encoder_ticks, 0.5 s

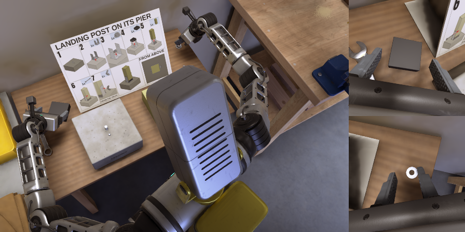R joints 42 54 -26 65 -114 68 -18, 571 -484 825, 49 9 -86, 19 -98 0, 38. L joints 54 29 -48 67 -105 56 -33, 635 132 830, 44 -55 -71, -78 -62 0, 89. Torso joints 354. Base. Camera -3 219 1914, 26 -35 -90, -69 -72 7
2522,2661,1752,2791,751,2820,1845,38,2664,2373,1500,2805,857,2690,1673,89,354,0,0,2048

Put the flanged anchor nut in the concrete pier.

2510,2665,1749,2809,716,2807,1930,38,2664,2373,1500,2805,857,2689,1673,89,354,0,0,2048
